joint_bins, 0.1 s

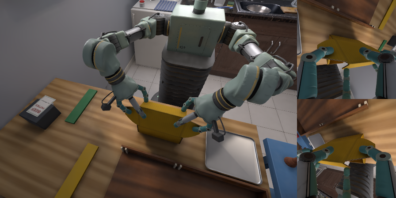R joints 92 28 -63 65 -122 122 -45, 609 -142 197, 2 44 -90, -72 -62 -32, 75, tips 0 -45 147, 40 22 147, -39 24 147. L joints 93 18 -66 63 -120 115 -33, 610 39 198, 2 -43 -90, 72 -62 32, 74, tips 0 45 146, 40 -22 146, -39 -22 146. Torso joints 265. Base. Camera 876 -21 630, -59 -18 -79, -29 96 0

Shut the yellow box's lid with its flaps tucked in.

123 130 133 131 129 126 142 132 128 128 128 127 129 127 127 127 128 123 131 133 133 128 126 144 133 128 128 128 128 128 128 128 128 128 128 128 128 128
